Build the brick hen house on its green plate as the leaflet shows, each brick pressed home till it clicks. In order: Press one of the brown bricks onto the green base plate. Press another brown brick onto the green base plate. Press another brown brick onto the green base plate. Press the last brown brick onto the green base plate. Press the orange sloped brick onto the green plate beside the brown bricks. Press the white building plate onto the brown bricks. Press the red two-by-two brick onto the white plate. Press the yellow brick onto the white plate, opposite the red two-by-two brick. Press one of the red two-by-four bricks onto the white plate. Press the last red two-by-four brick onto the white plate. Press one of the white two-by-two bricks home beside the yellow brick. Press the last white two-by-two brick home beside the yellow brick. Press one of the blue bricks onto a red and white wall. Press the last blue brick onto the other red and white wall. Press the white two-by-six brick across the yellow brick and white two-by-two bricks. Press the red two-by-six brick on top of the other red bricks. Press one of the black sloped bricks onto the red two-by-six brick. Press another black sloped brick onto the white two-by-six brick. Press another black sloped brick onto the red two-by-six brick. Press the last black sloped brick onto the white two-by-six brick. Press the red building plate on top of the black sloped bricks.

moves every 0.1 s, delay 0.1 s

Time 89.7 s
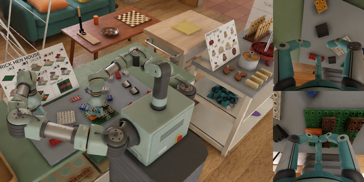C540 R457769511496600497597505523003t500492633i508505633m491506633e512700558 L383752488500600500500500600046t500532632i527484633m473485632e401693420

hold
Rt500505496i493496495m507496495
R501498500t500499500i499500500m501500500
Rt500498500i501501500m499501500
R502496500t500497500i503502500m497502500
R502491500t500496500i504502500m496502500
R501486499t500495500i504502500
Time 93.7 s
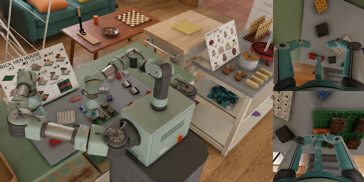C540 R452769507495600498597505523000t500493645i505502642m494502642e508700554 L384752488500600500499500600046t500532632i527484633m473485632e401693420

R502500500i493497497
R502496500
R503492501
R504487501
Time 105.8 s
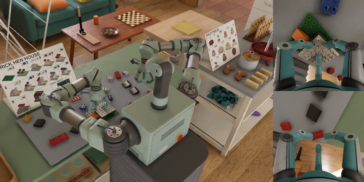C540 R524752569500600500586500552032t500476633i521512633m479512632e594689573 L458768522503600500454501589041t500528633i523487632m474485633e416710464

L504493487t500502500m500500499e497501496
L508495478i502499500e494506491
L507498479e495507492
Le497503495
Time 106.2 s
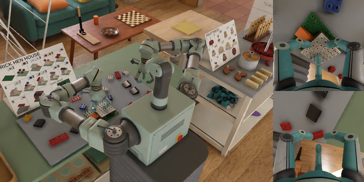C540 R524753569500600500586500552032t500476633i521512633m479512632e594689573 L459766519502600500453501589047t500531633i527485632m472484633e415710463

hold
hold
hold
hold
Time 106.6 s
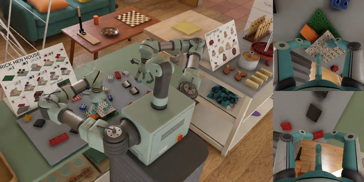C540 R524752569500600500586500552032t500476633i521512633m479512632e594689573 L460766516503600500454501589047t500531633i527485632m472484632e415711462

hold
Lt500496500i496502500m504502500
hold
Li496502500m504502500
Lt500494500i496502500m504502500
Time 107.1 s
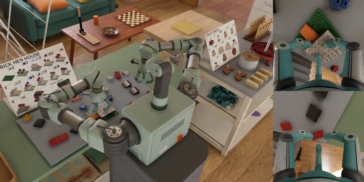C540 R524752569500600500586500552032t500476633i521512633m479512632e594689573 L460766516503600500454501589042t500529633i525486633m475486632e415711462

Li496502500m504502500
Li496502500m504502500
Lt500497500i496502500m504502500
Lt500497500i496502500m504502500
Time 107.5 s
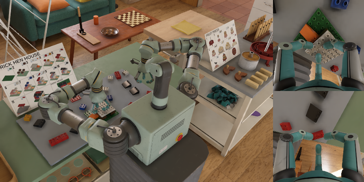C540 R524752569500600500586500552032t500476633i521512633m479512632e594689573 L460766516503600500454501589031t500523633i521488632m479488632e415711462

Lt500497500i496502500m504502500
Lt500497500i496503500m504502500
Lt500496500i496503500m504502500
Lt500496500i496503500m504502500
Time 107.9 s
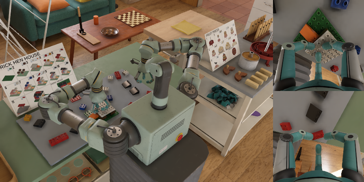C540 R524752569500600500586500552032t500476633i521512633m479512632e594689573 L460766516503600500454501589023t500520633i516490633m483490632e415711462

Lt500496500i496502500m504503500
Lt500496499i496502500m504503500
Lt500495499i495502500m504503500
Lt500495500i496502500m504502500
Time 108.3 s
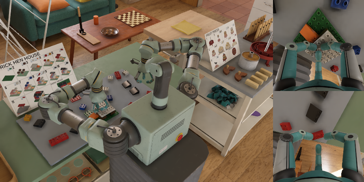C540 R524752569500600500586500552032t500476633i521512633m479512632e594689573 L460766516503600500454501589012t500515633i512493633m488493632e415711462

Lt500496500i496503500m504502500
Lt500496500i496503500m504502500
Lt500495500i495503500m504502500
Lt500495500m504502500
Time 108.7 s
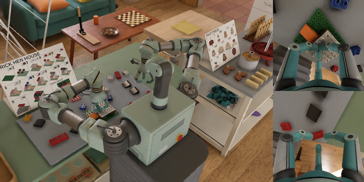C540 R524752569500600500586500552032t500476633i521512633m479512632e594689573 L460766516503600500454501589002t500509632i507496633m492496633e415711462

Lt500499499i497501498m502501499
Lt500497498i495503496m505503497
Li494503496
Lt500496498
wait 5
L501500499t500497498
L501502499i495502497
L501505499
L500508498t500498498
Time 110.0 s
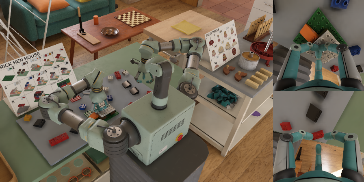C540 R524752569500600500586500552032t500476633i521512633m479512632e594689573 L460766516503600500454501589000t500507633i506497634m493496634e415711462

L500511498
L500514498i495502497
L499517499t500491493i486507489m513507489
L499517499t500484488i479511480m521512481
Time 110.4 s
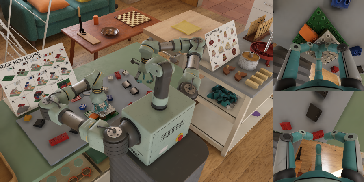C540 R524752569500600500586500552032t500476633i521512633m479512632e594689574 L461768516503600501454500589000t500507632i506497632m494497632e415713462

L499517498t500481486i475513475m524514476
L498517498i476514476
hold
L498515498
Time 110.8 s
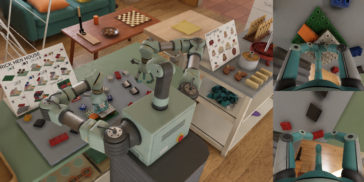C540 R524752569500600500586500552032t500476633i521512633m479512632e594689574 L461769517503600501454500589000t500506630i505497631m494496631e415713462

L498511498
L499507498499500500500
L499503498
L499499497
L499494497
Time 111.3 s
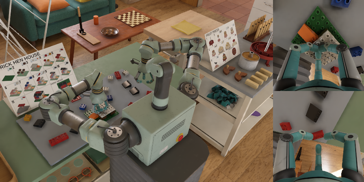C540 R524752569500600500586500552032t500476633i521512633m479512632e594689574 L461768517503600500454501589000t500505631i505497632m495496631e415713462

L502492500
L508492506t500482485i476514474m524514475
L515495511
L517497514
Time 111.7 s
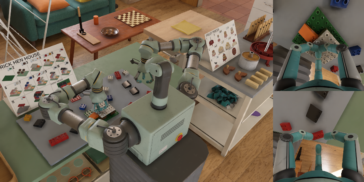C540 R524752569500600500586500552032t500476633i521512633m479512632e594689574 L461767517503600500454501589000t500506632i505497632m495496632e415711463

L518499514
L517499514
L517499514
L516499514t500485488i479512479m520512480
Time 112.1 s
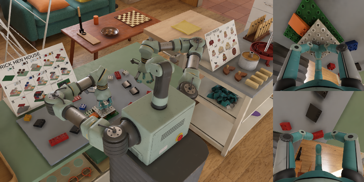C540 R524752569500600500586500552032t500476633i521512633m479512632e594689573 L468766523503600500454501589000t500506632i505497632m495496632e421711471

L514500511t500489491i483509485m515510485
L508504506t500494495i488506491m510507491
L503508501t500498497i494502495m504504495
L500511499t500500499i497500498m501502498
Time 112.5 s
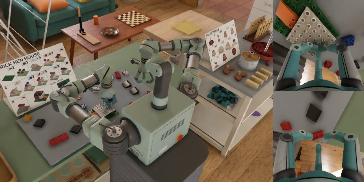C540 R524752569500600500586500552032t500476633i521512633m479512632e594689573 L472767527503600500454501589000t500506632i505497633m495497632e424711474

L500513498t500496497i493503495m505504495
L500515498t500489493i484508487m515509488
L500517498t500483487i477513477m522513478
L500516498t500482487i476513477m523514477
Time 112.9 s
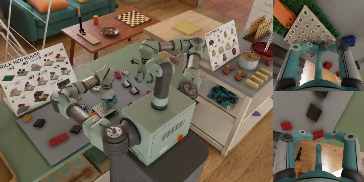C540 R524752569500600500586500552032t500476633i521512633m479512632e594689574 L472769527503600501454501589000t500507630i505497631m494497631e425713474

hold
L500516498
L500514498i476514477m523514478
L500510498t500482487m524514478
L500508498
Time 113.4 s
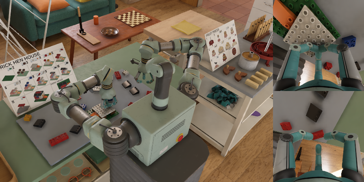C540 R524752569500600500586500552032t500476633i521512633m479512632e594689574 L472769527503600501454501589000t500506630i505497630m494496630e425713474

Lt500484488i478513479m522513479
Lt500488491i482510484m518511484
Lt500492494i486507489m513508489
Lt500496497i491504494m508505494
Lt500501500i497501499m502502499
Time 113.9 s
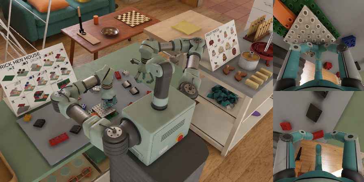C540 R524752569500600500586500552032t500476633i521512633m479512632e594689574 L472769527503600500454501589000t500506630i505497631m494497631e425712474

L500507498t500501501i497500500m501501500
L500503498t500501501i498500500
L500498498t500493497i489505493m510506493
L500493498t500486491i481510483m518511484
L497490495t500482487i476513476m523513477
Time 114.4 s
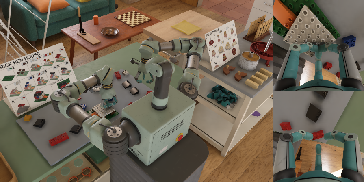C540 R524752569500600500586500552032t500476633i521512633m479512632e594689574 L472768528503600500454501589000t500507631i505497631m494496631e425712474

L491491490t500483486
L486495485t500483486m523513476
L483498483i476514475
L485499484m523514476e488505485
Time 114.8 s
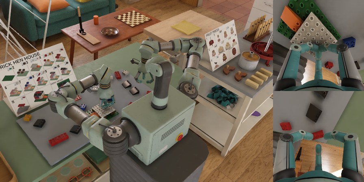C540 R524752569500600500586500552032t500476633i521512633m479512632e594689573 L469766525503600500454501589000t500506631i505497632m494497631e422711472

L490499490e492504490
Lt500484487i478512477m522513478
Lt500488490i482510483m517510483
Lt500492493i486507488m512508488
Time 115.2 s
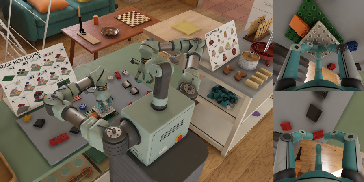C540 R524752569500600500586500552032t500476633i521512633m479512632e594689573 L466766522503600500454501589000t500506631i505497632m494497632e419711468

L499499497t500496497i491503494m507505494
L496499495t500500499i497500498m501502498
L494499493t500501500i498500499m501501499
L493499492i498500498m501502498
